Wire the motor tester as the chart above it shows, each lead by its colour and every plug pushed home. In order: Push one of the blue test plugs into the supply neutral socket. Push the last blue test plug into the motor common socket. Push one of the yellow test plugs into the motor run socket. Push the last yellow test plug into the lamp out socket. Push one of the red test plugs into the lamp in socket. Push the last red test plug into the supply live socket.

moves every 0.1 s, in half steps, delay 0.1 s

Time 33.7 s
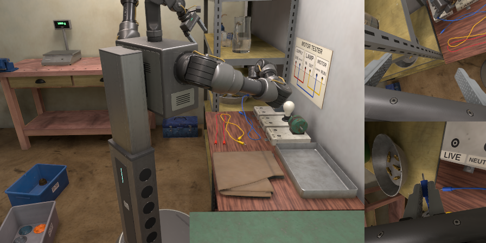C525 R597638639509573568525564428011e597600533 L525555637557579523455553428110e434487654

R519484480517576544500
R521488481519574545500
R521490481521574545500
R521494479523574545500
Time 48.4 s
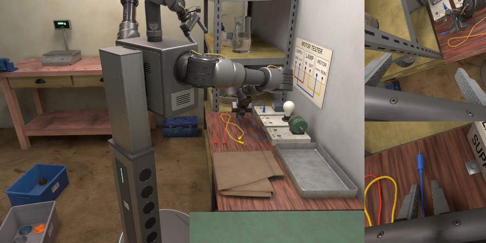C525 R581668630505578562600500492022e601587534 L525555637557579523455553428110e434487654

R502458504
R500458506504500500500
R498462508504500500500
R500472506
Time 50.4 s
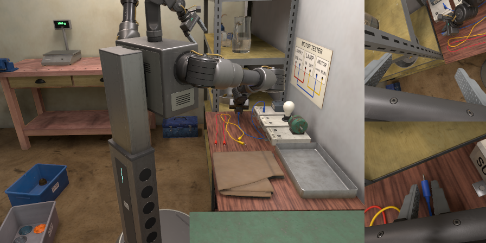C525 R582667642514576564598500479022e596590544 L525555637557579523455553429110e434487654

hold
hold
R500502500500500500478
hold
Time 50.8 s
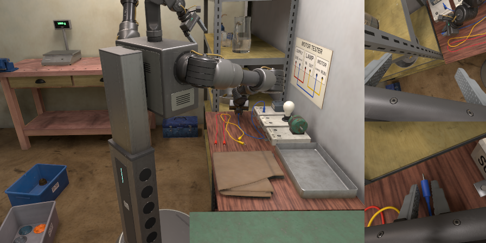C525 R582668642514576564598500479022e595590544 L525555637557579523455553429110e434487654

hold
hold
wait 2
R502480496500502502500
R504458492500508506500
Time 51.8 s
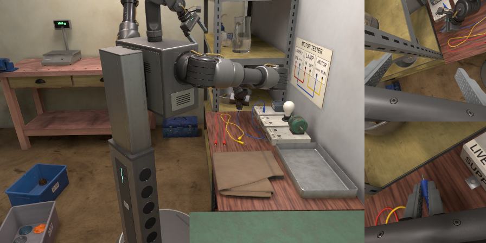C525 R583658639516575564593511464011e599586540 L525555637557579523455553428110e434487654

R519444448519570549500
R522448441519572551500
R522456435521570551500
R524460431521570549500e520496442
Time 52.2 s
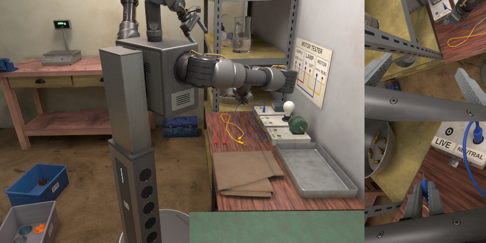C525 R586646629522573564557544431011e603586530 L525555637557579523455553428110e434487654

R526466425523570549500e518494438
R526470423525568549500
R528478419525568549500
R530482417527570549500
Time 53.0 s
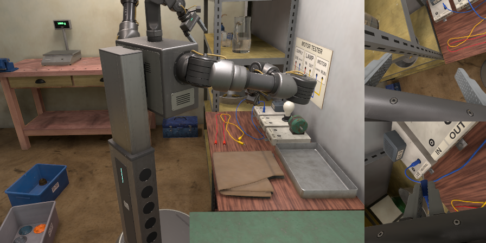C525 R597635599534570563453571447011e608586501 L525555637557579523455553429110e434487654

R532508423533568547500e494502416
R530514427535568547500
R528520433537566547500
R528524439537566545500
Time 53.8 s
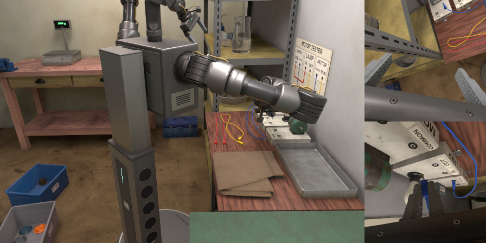C525 R609642570547566558415517550011e602591470 L525555637557579523455553429110e434487654

R517542480516522514500
R512536490508510506500
R506522496
R502508498
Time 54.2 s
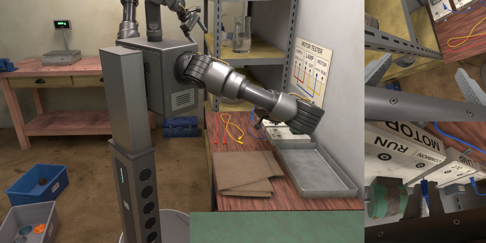C525 R613651566550565556425500567011e597597462 L525555637557579523455553429110e434487654

hold
hold
hold
R498502502
R498506502
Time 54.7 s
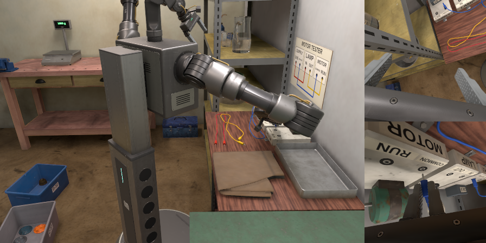C525 R613652565551565557426500567011e596598461 L525555637557579523455553429110e434487654

R498510502
R500510500
R500512500e502496502
R500512500e502496502
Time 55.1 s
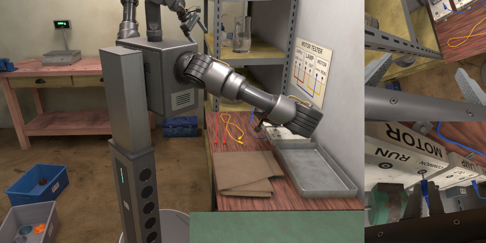C525 R613653566551565556425500567011e596599461 L525555637557579523455553429110e434487654

R500510500e498504500
R500512500500498502500e494510498
R500514500
R500516500
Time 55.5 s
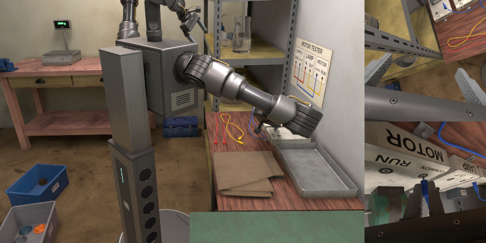C525 R613655566550565557425500566011e596599461 L525555637557579523455553429110e434487654

R500516500498500500500
R500520500
R500524500
R502502500500500500500
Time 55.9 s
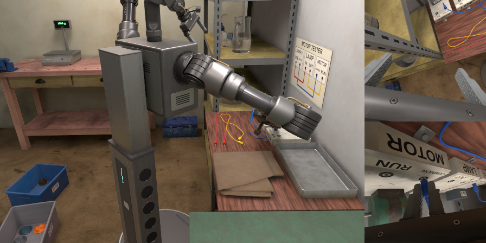C525 R613656566551564557425500566011e595600461 L524555637557579523455554429110e434487654

R500496500498500502500
hold
hold
R500496502502500498500
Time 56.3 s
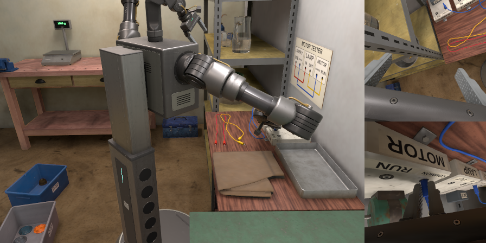C525 R613657566550566556425500566011e595600461 L525555637557579523455553428110e434487654

hold
hold
R500496500500500500500
hold
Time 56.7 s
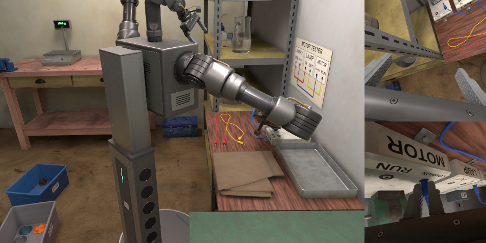C525 R613657566550565557425500566011e595600461 L525555637557579523455553429110e434487654

hold
hold
hold
R500500500500500500500
hold
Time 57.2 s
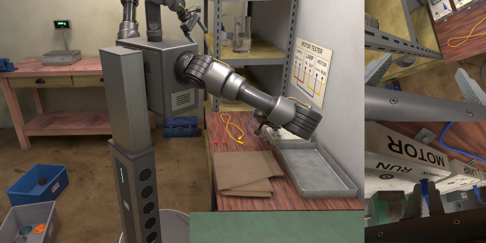C525 R613657566550566556425500566011e595600461 L525555637557579523455553429110e434487654

hold
hold
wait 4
R500500500500500500511
hold
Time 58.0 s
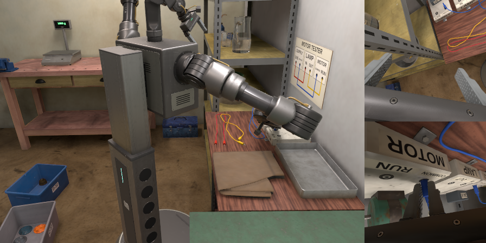C525 R613657566550566556425500566011e595600461 L525555637557579523455553429110e434487654

hold
hold
R498498498
R488492486
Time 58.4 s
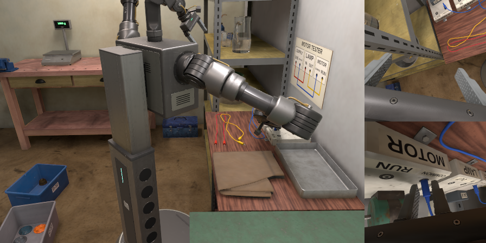C525 R613657566550566556425500566022e595600461 L525555637557579523455553429110e434487654

R479482467500500498500
R473474443492490492500
R472466421484480484500 L500500498500500500460
R477464401479472475500 L504512490498504500460e514512516
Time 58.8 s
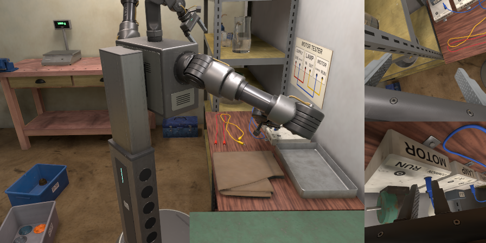C525 R610654560550566556424503565022e594597455 L525555637557579523455553428110e434487654

R483464390475466471500 L513528478496510498460e529524533
R493462380473466471500 L523550465492518498460
R501462380475468473540 L531564455488524498460
R507464376479470475540 L537576443486528500460
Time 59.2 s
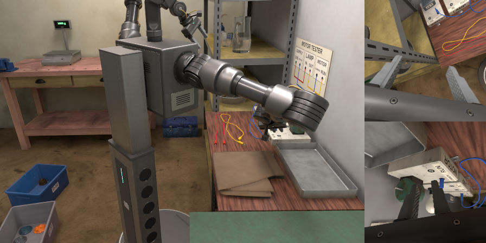C525 R606645534550566556414530541022e585580435 L528562632559579515449551431070e439491659

R511464376481472477540 L544582435484528500460
R515464376481474479540 L546586429484530500474
R517468386482478482529e429394468 L546586429484530502500e589558526
R517472402484482484500 L546586431486530502500e591562520
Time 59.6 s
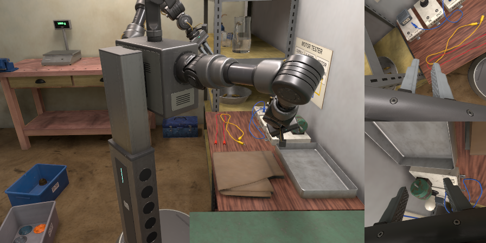C525 R608638509549567556414548519062e571553423 L537579619560580494436544437022e455501666

R514478416488484488500 L546586429486530504500e594572516
R512484436492488492500 L546584429486530506500e592582514
R509488454494492494500 L546584431486528506500e588586508
R507494474496496496500 L546586431488528506500e586588500
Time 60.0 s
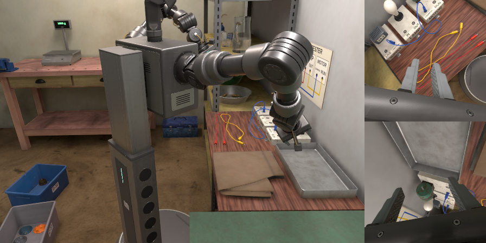C525 R611634493549567556417556506077e560539419 L546596604554580474422536448022e474514669

L546586431488530508500e582588492
L544586433488530510500
L544586433490532510500
L542588435492532512500
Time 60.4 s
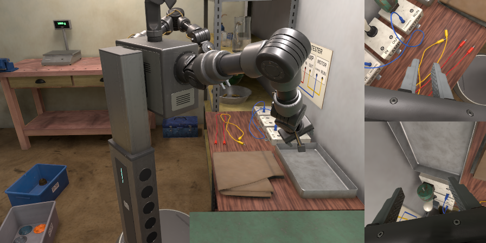C525 R612633491549567556418557504077e558537419 L555614590542580458411527463022e491532668

L542590437492532514500
L538590441492532514500
L535590445494534514500
L531588453496536516500
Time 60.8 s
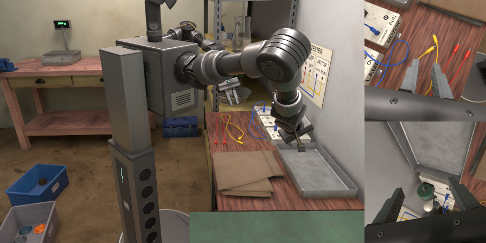C525 R612633491549567556418557504077e558537419 L563632577523581445403516483022e506549660

L525586461498534516500
L517578470500532516500
L511566480500528514500
L506548490500522510500
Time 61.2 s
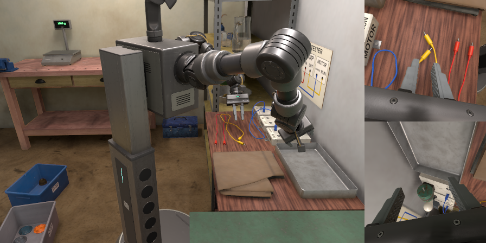C525 R612633491549567556418557504077e558537419 L568649570500581441400505507022e518562644

L502536496502516506500
L502520500502508504500
L500508500
hold
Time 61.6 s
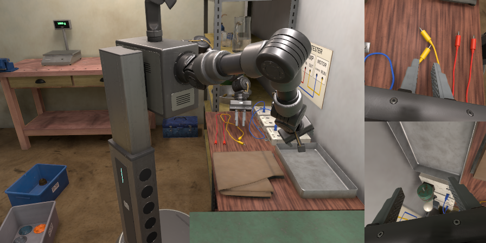C525 R612633491549567556418557504077e558537419 L569656569490581442401500517022e522567634

hold
hold
L498506488500500500507
L495514474
L493524464500498500500
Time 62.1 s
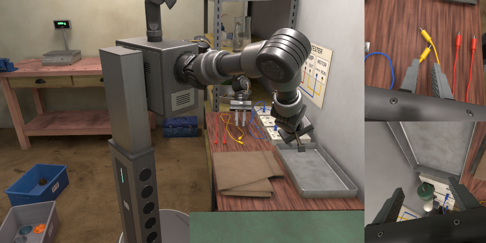C525 R612633491549567556418557504077e558537419 L569656568490581442401500516025e523567634

L493530464500496500500
L495536470
L497536478500498498500
L498532488
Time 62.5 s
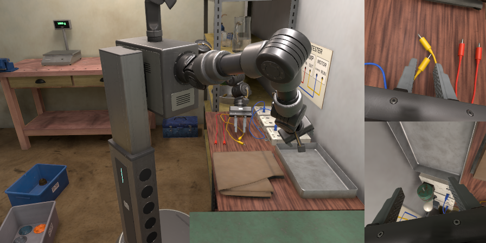C525 R612633491549567556418557504077e558537419 L567662561491581442401500515029e524572630

L498528496
L498522500
L500516500e496520498
L500508500
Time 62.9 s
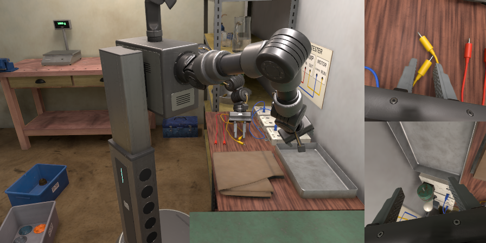C525 R612633491549567556418557504077e558537419 L567668560492581442401500515029e524577628

hold
hold
L500502502500500500471
hold
hold
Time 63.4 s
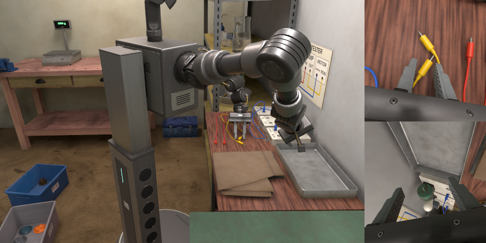C525 R612633491549567556418557504077e558537419 L567669559492581442401500515029e524579628

hold
hold
hold
hold
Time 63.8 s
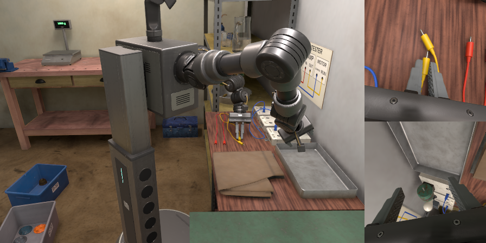C525 R612633491549567556418557504077e558537419 L567669560492581442401500515011e524579628

hold
L502480500502496502500
L504458498502490504500
L506440498506472512500
R498498500 L508436498507452522500
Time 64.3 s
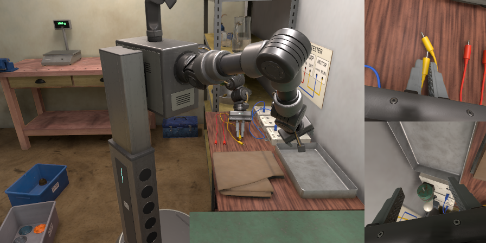C525 R612633491549567556418557504077e558537419 L568665559493581442401499511011e524576629

L514436498509434530500
L518442496509422534500
L522450495507418536500
L524454493503416536500
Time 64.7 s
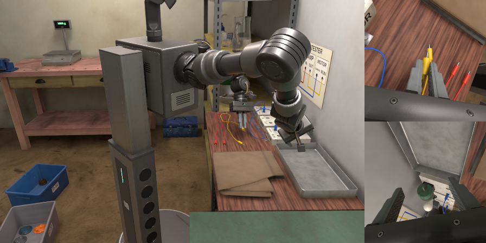C525 R612633491549567556418557504077e558537419 L570652559501584446407481469011e523570633

L526458493501416534500
L528462493497414534500
L530466493493416534500
L532468493491414534500
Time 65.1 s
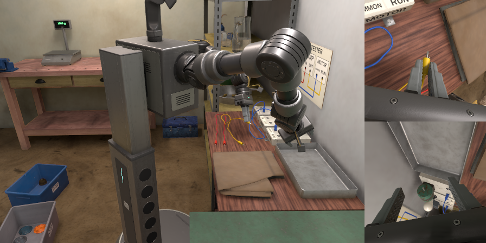C525 R612633491549567556418557504077e558537419 L576643558511586450447463424011e523570633

L534472491489414532500
L536476489485414532500
L538480491481414530500
L538482491479414529500
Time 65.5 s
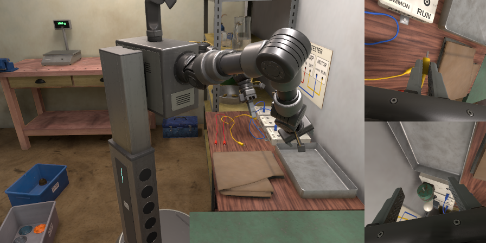C525 R612633491549567556418557504077e558537419 L583638556520586453508450414011e524573630

L538488491477414527500
L538492491475416525500
L540496491471416523500
L538498491467418523500
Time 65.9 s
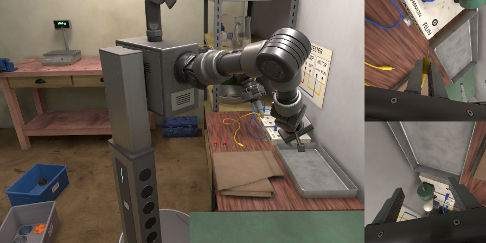C525 R612633491549567556418557504077e558537419 L591635554532584455564446445011e524578626

L538502491463418521500
L538506493461418519500
L538512493460420517500
L536514493456420515500
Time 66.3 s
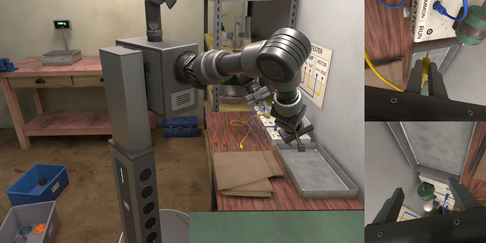C525 R612633491549567556418557504077e558537419 L599635552545579457588452503011e523587623

L532518493454422511500
L530522493450424509500
L528526495450428505500
L526528497450434503500
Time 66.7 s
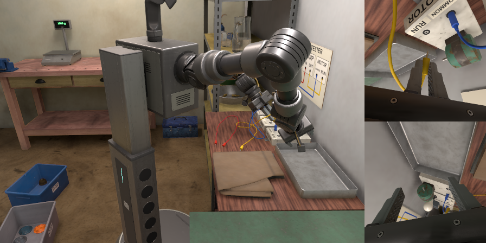C525 R612633491549567556418557504077e558537419 L606639551560570462573471562011e519602620

L524534497456444501500e468566483
L522540499466456499500e474550483
L518540498480474497500e486524490
L512536498490490498500e498502496
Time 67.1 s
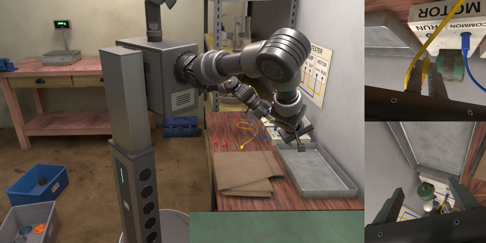C525 R612633491549567556418557504077e558537419 L611646550573561469541496591011e513615616

L506522500e504494502
hold
hold
L500498500
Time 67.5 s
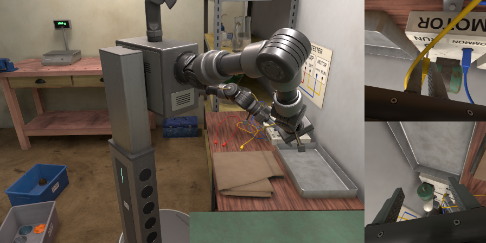C525 R612633491549567556418557504077e558537419 L613651550575559470537500593011e513616615

hold
L500502500
L500506500
L500508500
L500510500
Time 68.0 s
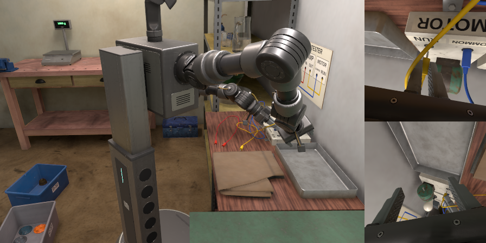C525 R612633491549567556418557504077e558537419 L613651550575559470537500593011e513616615

L498510500
L498512500
L500512500
L500512500
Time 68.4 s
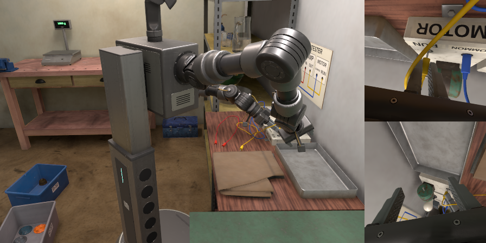C525 R612633491549567556418557504077e558537419 L613654550575559470537500593011e512616615

L500512500
L500516500e502496500
L500518500e504494500
L500518500
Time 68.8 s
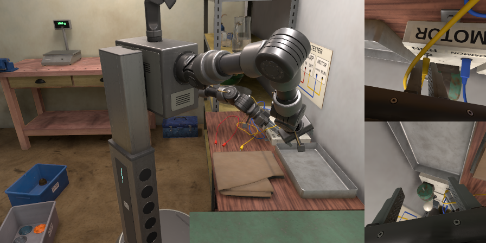C525 R611633491549567556418557504077e558537419 L613656550575558470537500593011e512617615

L500522500
L500524500
L502500500500500502500
hold
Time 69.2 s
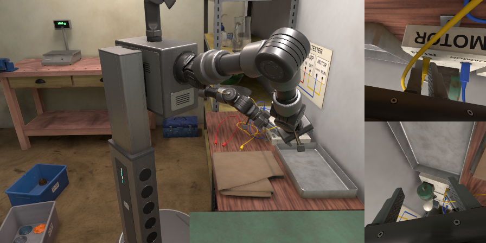C525 R611633491549567556418557504077e558537419 L613657550576557470537500593011e512617615

hold
hold
hold
hold
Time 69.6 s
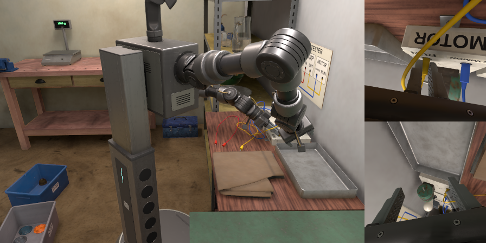C525 R612633491549567556418557504077e558537419 L613657550575559470537500593011e512616615

L500498500502500500500
L500502500
hold
hold
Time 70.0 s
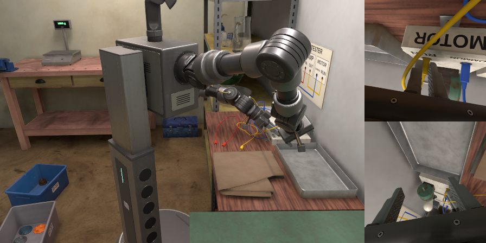C525 R612633491549567556418557504077e558537419 L613657550575559470537500593011e513616614

hold
L502502500500500500511
hold
hold
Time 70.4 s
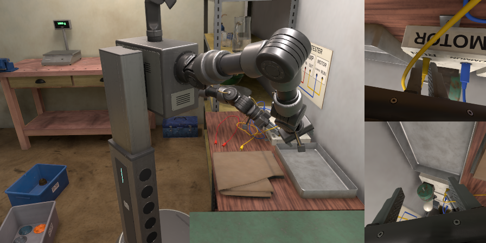C525 R612633491549567556418557504077e558537419 L613657550575559470537499593011e512616615

hold
L496498502
L480490507
L460482515
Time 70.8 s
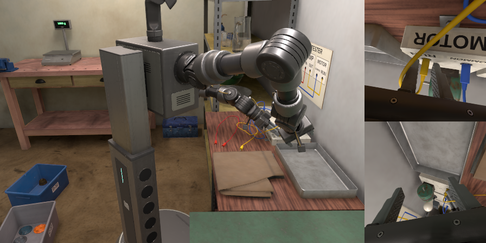C525 R612633491549567556418557504077e558537419 L613657550575559470537499593022e512616615

L437468522508506500500
L425458524518516500500
L429454518538534497500e504464558
L440458512556552495500
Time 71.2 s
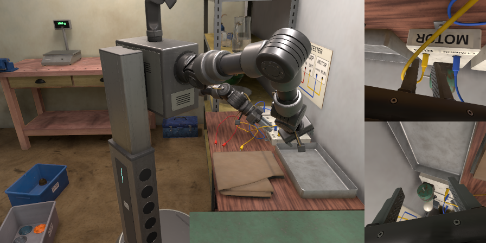C525 R612633491549567556418557504077e558537419 L602651553574560470541494591022e508618624

L450462509564564494500
L456468505562570494500
L458470503558574492500
L460472501556576491500
